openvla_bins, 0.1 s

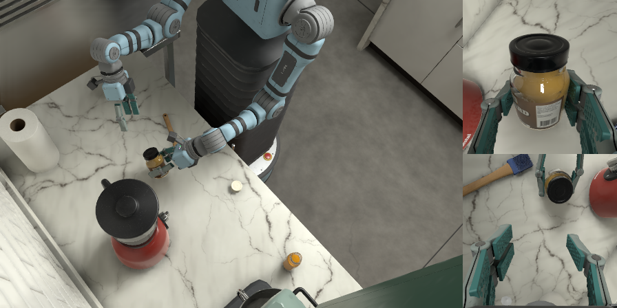R -316 -110 1313, 10 72 68, -12 69 -71, 70. L -239 39 1388, -81 35 48, 15 -66 73, 58. Camera 1363, 9 -41 -91

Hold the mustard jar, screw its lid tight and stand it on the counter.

131 129 128 127 122 119 149 121 120 131 130 118 127 102
